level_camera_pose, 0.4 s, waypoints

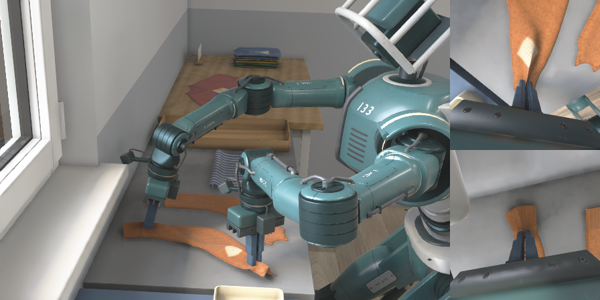R -155 673 1247, -24 97 1, 2 0 100, 4. L 78 674 1102, 1 100 -1, 84 0 54, 4. Base. Camera 1461, 1 37 93, 100 -3 0
R461668562476597501502500600004 L520669526501600499584500554004 B500500500

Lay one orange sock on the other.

R466650574477597501503500600006 L524649538506599490585500553000
